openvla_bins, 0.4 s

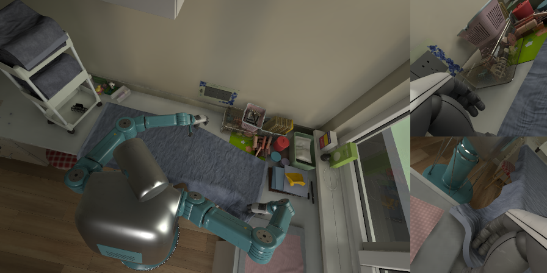R 281 423 1129, 5 52 85, -95 -25 20, 32, tips 15 23 125, 22 70 125, 4 70 125. L -24 -68 1282, 4 35 94, -83 54 -16, 39, tips 14 -20 125, 21 -74 126, 4 -74 125. Camera 1928, 15 -46 -88

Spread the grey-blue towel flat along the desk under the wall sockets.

134 117 108 128 128 128 104 128 123 128 127 132 128 128 132 128 75 122 82 128 116 110 132 128 128 128 128 128 128 128 128 128
